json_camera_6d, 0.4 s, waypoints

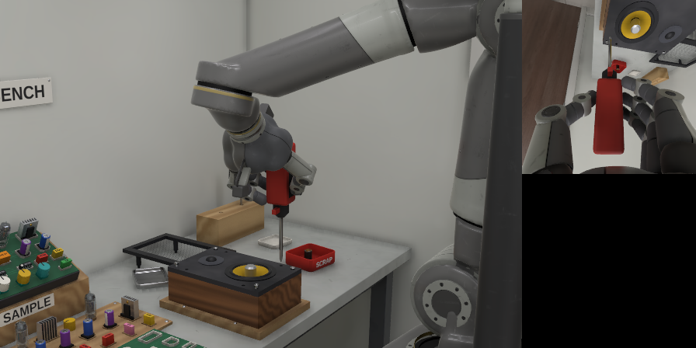R 33 17 1186, 30 50 81, -90 -12 41, 35, tips 0 -30 174, 30 28 178, 0 29 178, -30 28 177. Base. Camera 1341, 1 -97 -23
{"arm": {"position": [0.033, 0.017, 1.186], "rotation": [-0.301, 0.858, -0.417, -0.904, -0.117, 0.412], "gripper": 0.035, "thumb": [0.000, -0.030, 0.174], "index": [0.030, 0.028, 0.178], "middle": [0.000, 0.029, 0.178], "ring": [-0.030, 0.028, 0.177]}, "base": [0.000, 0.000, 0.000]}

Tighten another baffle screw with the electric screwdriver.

{"arm": {"position": [-0.005, 0.031, 1.133], "rotation": [-0.339, 0.847, -0.410, -0.877, -0.126, 0.464], "gripper": 0.020, "thumb": [0.000, 0.007, 0.157], "index": [0.030, 0.008, 0.171], "middle": [0.000, 0.006, 0.171], "ring": [-0.030, 0.008, 0.171]}, "base": [0.000, 0.000, 0.000]}
